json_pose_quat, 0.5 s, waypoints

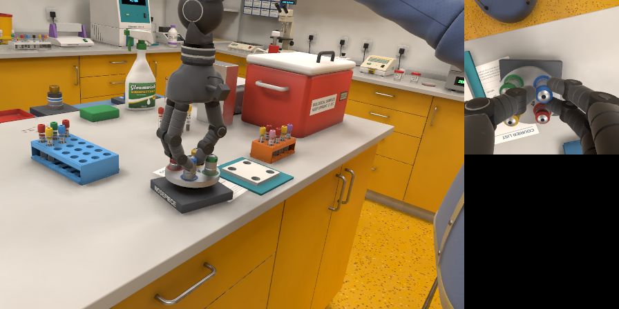R 626 40 101, -1 0 -100, 49 87 -1, 12, tips 0 -18 176, 15 16 178, -15 16 178. Base. Camera 298 658 380, 34 -87 -36, -91 -40 10
{"arm": {"position": [0.626, 0.040, 0.101], "rotation": [0.004, -0.252, -0.968, 0.002], "gripper": 0.012, "thumb": [0.000, -0.018, 0.176], "index": [0.015, 0.016, 0.178], "middle": [-0.015, 0.016, 0.178]}, "base": [0.000, 0.000, 0.000]}

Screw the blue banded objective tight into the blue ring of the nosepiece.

{"arm": {"position": [0.625, 0.041, 0.099], "rotation": [0.004, -0.364, -0.931, 0.001], "gripper": 0.000, "thumb": [0.000, -0.004, 0.170], "index": [0.015, 0.005, 0.174], "middle": [-0.015, 0.005, 0.174]}}
